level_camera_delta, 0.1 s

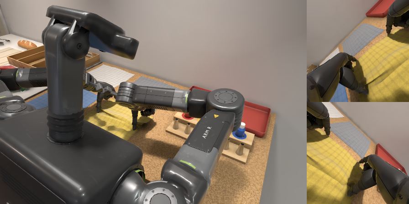R -36 563 699, 2 100 5, 44 -6 89, 67, tips 15 -8 124, 15 105 124, 6 43 74, -9 41 66, -21 39 59. L -193 563 802, 4 100 5, -63 6 -77, 67, tips 15 8 124, 15 -105 124, 6 -44 74, -10 -40 66, -21 -39 60. Base. Camera 1380, 2 56 83, 100 -3 0

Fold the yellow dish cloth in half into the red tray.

R496500492499500500490t500510503i500500500m500500500r500500500l499500499 L493498492499499500494t500494501i500498500m500500500r500500499l500500500 B500500500
